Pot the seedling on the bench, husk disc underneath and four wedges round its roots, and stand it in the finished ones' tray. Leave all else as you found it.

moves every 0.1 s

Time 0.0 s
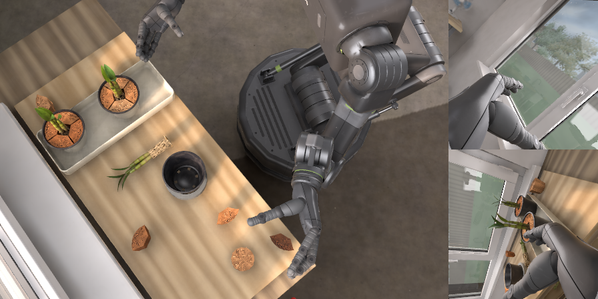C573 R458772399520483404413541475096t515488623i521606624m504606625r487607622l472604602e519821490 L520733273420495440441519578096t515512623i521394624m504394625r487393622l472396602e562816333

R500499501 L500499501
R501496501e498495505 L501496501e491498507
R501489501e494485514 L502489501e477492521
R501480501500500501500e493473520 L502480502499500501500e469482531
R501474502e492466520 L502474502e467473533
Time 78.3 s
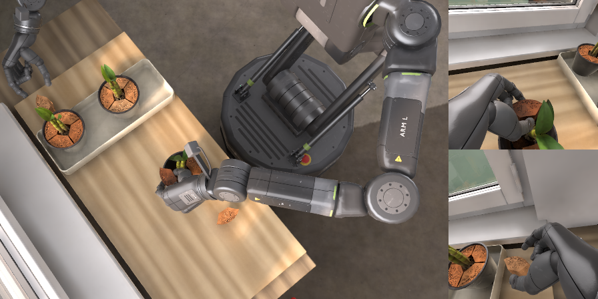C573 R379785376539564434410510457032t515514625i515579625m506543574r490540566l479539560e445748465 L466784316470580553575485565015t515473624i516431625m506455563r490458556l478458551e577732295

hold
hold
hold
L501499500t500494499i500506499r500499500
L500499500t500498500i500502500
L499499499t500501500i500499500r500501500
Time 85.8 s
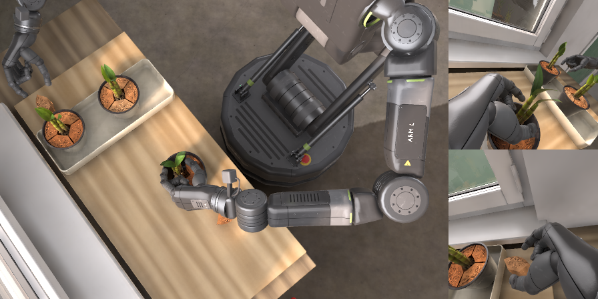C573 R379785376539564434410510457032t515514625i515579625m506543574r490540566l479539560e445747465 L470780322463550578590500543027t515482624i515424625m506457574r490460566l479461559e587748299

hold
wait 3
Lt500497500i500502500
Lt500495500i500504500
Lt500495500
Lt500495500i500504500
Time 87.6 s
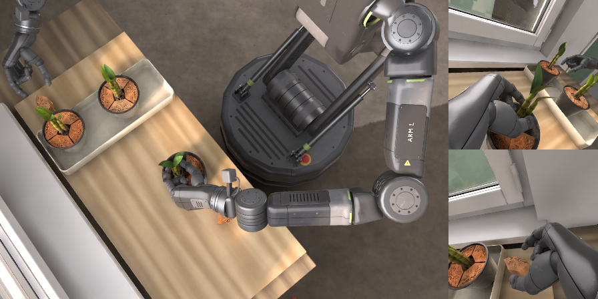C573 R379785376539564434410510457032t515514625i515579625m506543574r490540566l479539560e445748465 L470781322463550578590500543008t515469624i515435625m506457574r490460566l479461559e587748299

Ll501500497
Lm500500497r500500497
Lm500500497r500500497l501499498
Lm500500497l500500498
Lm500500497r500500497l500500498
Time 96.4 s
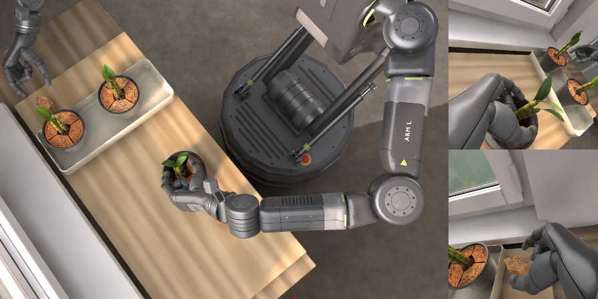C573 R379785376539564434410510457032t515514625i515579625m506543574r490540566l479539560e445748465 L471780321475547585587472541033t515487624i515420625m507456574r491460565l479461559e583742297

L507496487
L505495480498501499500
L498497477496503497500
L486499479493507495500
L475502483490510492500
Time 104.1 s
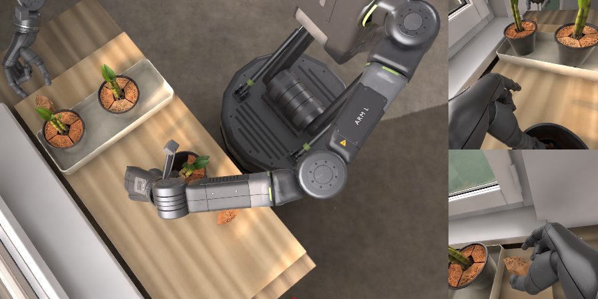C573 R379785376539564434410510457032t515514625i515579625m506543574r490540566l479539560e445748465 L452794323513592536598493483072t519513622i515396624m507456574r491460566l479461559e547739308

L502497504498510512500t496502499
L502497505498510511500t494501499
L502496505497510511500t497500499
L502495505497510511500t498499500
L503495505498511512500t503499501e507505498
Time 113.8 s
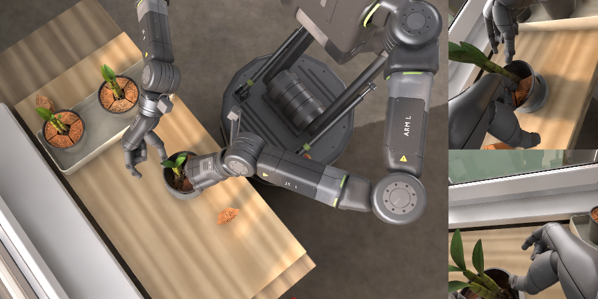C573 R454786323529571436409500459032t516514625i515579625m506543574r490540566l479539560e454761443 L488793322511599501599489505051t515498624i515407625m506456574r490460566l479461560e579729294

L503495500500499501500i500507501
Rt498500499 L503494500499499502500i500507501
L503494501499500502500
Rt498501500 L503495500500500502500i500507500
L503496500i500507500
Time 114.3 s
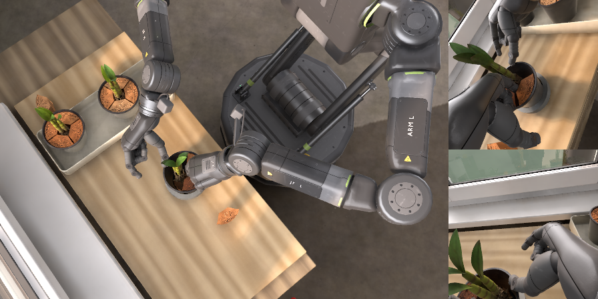C573 R454786323529571436409500459033t516513624i515579625m506543574r490540566l479539560e454761443 L489791322508600500600492505051t515498624i515408625m506456574r490460566l479461560e581728294

L503496501i500507500
Rt497501501 L502497501
Li500508501
hold
Rt497501500
hold
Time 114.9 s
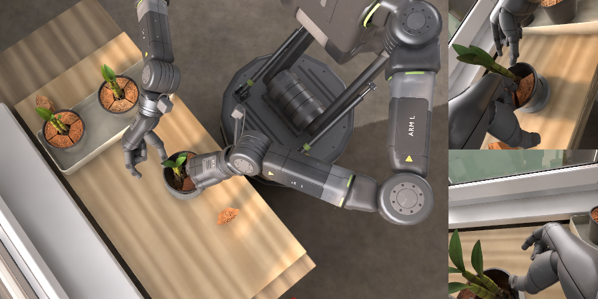C573 R454786323529571436409500459032t515514625i515579625m506543574r490540566l479539560e454761443 L489790322508600501600492505051t515498624i515408625m506456574r490460566l479461560e582728294

L502500500500500502500
L503500500500500505500
Rt497501499 L504500500501500507500
L504499500501499508500
Rt497502499 L504500501501499507500i499508500
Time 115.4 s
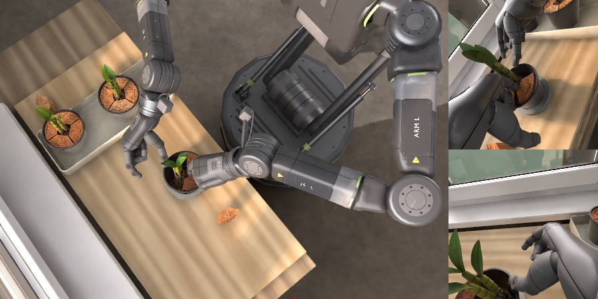C573 R454786323529571436409500459032t515514624i515579625m506543574r490540566l479539560e454761443 L489790322498600502600502506051t515498624i515408625m506456574r490460566l479461560e586730294

L504500501501500506500
R501497500501499500500t497502500 L503500500501500504500
R502494498502497501500
R504493494504495503500 L502499500500500501500i500508501
R507495490507492505500
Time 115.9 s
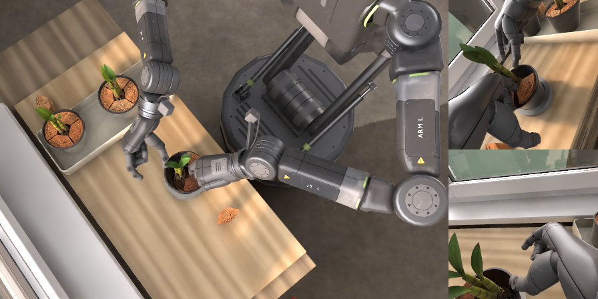C573 R455784321531574440411500454032t513514624i515579625m506543574r490540566l479539560e454758441 L489790322493600503600507505050t515498624i515410625m506456574r490460566l479461560e590731294

R508496488509491505500e495480480
R508497488508491505500e496481480
R507498492506494504500t500501500 Li500505500
R504499497503497502500 Li500504500
Rt501501500 Li500503500
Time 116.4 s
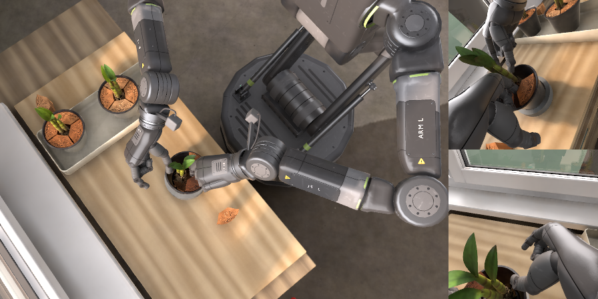C573 R458784317532582452417500445031t513515624i515579625m506543574r490540566l479539560e452751433 L490791321492600503600507505049t515498624i515412626m506456574r490460566l479461560e590731294

hold
Rt501500500 Li501502500
Rt501500500
Li501501500
R502500498502497504500t501500500 L501500501500500503500
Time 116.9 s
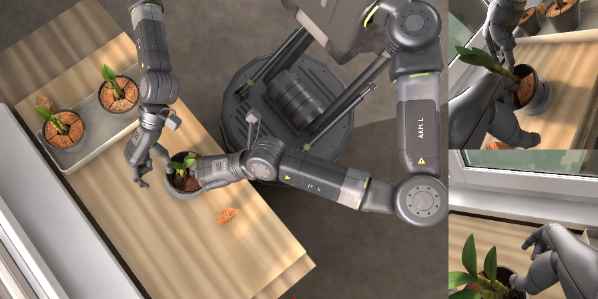C573 R458784317532582453417500445031t515515624i515579625m506543574r490540566l479539560e452751433 L490791321492600503600508505049t515498624i515411625m506456574r490460566l479461560e590731294

R504501496505494508500 L501501502500500505500i500500501
R507502494506492510500 L501501501500500506500
R507502495506493510500 L501500501499500506500
R504505497504495507500 L501500501499500506500
R502507499502497504500 L501500502499500505500i499500499e506501501
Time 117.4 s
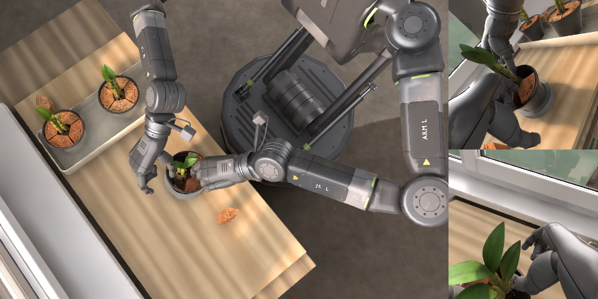C573 R460787315524590464424494435031t515515624i515579625m506543574r490540566l479539560e453748427 L490792321482598502598518505050t515498624i515410626m506456574r490460566l479461560e594734294

R500509501 Li499499499
R500508502 L500499501500500501500
R502506502
R503503502
R505501502
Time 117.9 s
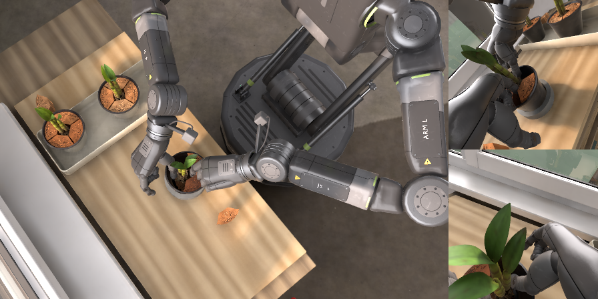C573 R461791315523590464424493435031t515515624i515579625m506543574r490540566l479539560e454750427 L490792321480598502598519505050t515498624i515409625m506456574r490460566l479461560e595733294

R505501502 Li500499500
R505501502 L500499502
R504501502t500499500
R504501502 Li501500500
hold
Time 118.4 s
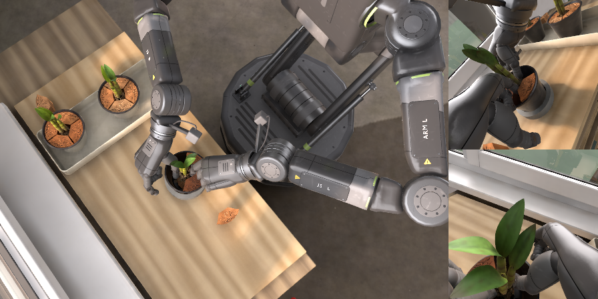C573 R462791316523590464424493435029t514517624i515579625m506543574r490540566l479539560e455751427 L490792322480598502598519505050t515498624i515409625m506456574r490460566l479461560e595733294

R503500501t501496500
hold
Rt502495501
Rt503495501 Li500498500
Rt503494501
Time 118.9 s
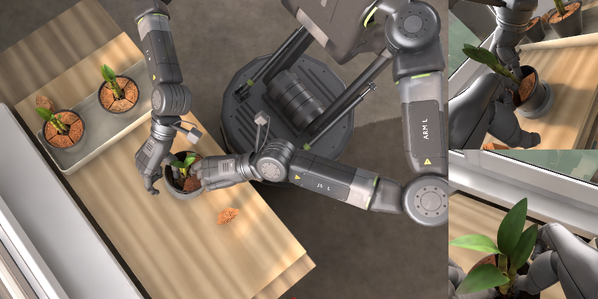C573 R463792316523590464424493435029t514517624i515579625m506543574r490540566l479539560e455751427 L490792322480598502598520505050t515498624i515410626m506456574r490460566l479461560e595733294

hold
Rt504493500
R500499501499500499500
R498499502498500497500t504493500 Li500497500
R496497502498500496500t504493500
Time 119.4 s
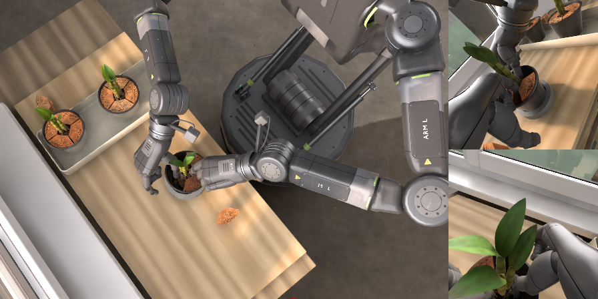C573 R462792316525589463424494435032t515514624i515579625m506543574r490540566l479539560e454751428 L490792322480598502598520505050t515498624i515409626m506456574r490460566l479461560e595733294

R497492502 Li499497499
R497487501498502498500 L499500501
R497484502497504498500e496494502 L498500501
R496482504496505497500e495495505 L497500502
R494479506495506497500t501498500 L496500502
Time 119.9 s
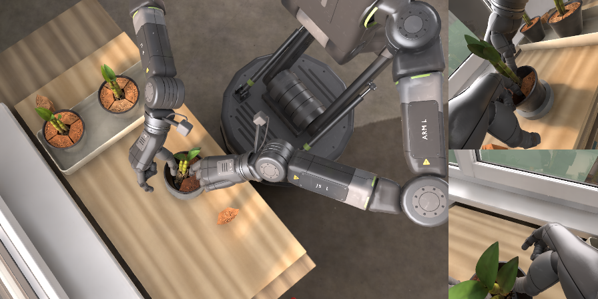C573 R460785316527586457421495439035t517511624i515579625m506543574r490540566l479539560e453749430 L489792322480598502598520505051t515498624i515408625m506456574r490460566l479461560e595734295

R491479509494507496500t501499501 L496500502
R488479511493508496500t499502500 L497499502i501500500
R487481512494507496500t498504500 L498497502i501501501
R488484511495506496500 L499496502i500502501
R492489509496504497500 L499495501
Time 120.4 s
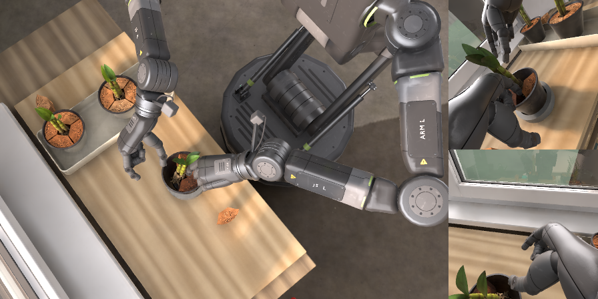C573 R454775321527579445414495450033t516513624i515579625m506543574r490540566l479539560e450750437 L488792322480598502598519505051t515498624i515408626m506456574r490460566l479461560e593734294

R497495505 L500493501i500501500
R499498502 L501492501
hold
hold
hold
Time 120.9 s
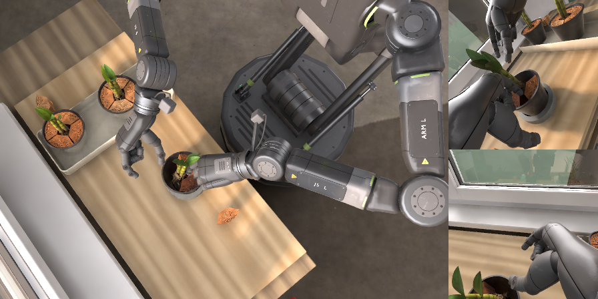C573 R453775321527579444413495451033t515514624i515579625m506543574r490540566l479539560e450750438 L488790322480598502598519505050t515498624i515409626m506456574r490460566l479461560e593733294

R504508495503495501500 L500498501
R507518488507491501500 L500496501
R507522486509489501500 L501495501
R507522488509490502500 L501495501
R506520493507492503500e504495485
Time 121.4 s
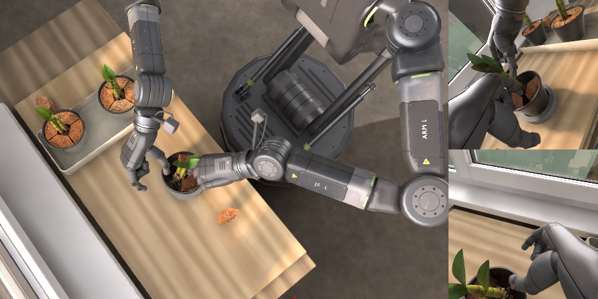C573 R457785316532586460422500438032t515514624i515579625m506543574r490540566l479539560e452748431 L488788322480598502598520505050t515498624i515409626m506456574r490460566l479461560e594732294

R505519496505494503500e503497489
R503516499503496503500
R502513500
R502512501
R501511501500500500500
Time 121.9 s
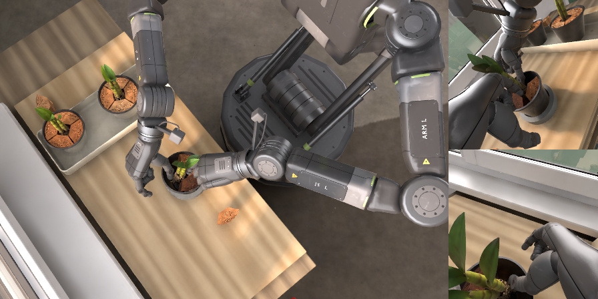C573 R458793315532588465425500434032t515514624i515579625m506543574r490540566l479539560e453749428 L488788322480598502598519505050t515498624i515409626m506456574r490460566l479461560e594732294

R502509502
R504506502
R505503502
R505501502
R505500503
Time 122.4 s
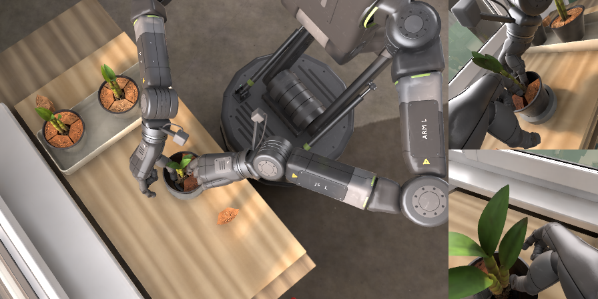C573 R460796315532588465425500434032t515514624i515579625m506543574r490540566l479539560e454751428 L488788322480598502598519505050t515498624i515409626m506456574r490460566l479461560e594732294

R504500503
R503500502
R503499501
R503499501
hold
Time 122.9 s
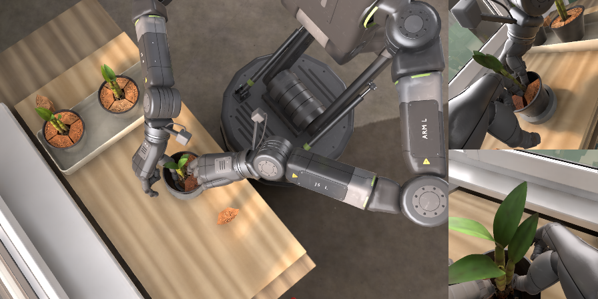C573 R461796316532588465425500434031t514516624i515579625m506543574r490540566l479539560e455752428 L488788322480598502598520505050t515498624i515410626m506456574r490460566l479461560e594732294

Rt501498500 Li500498499
Li500497499
Rt501497500
Li499497500
R502498502
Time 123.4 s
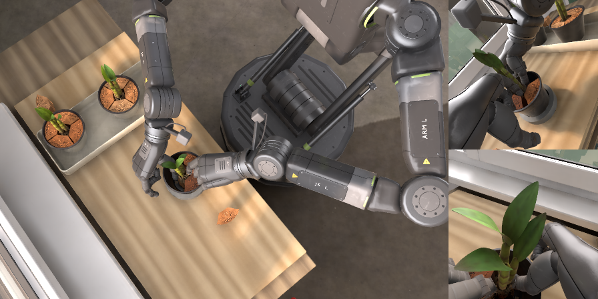C573 R461796316532588465425500434030t514516624i515579625m506543574r490540566l479539560e455752428 L488788322480598502598520505050t515498624i515409625m506456574r490460566l479461560e594732294

hold
Rt502496500 L501499501
R501499501 L503498501
L504497500i500498500
L505496500
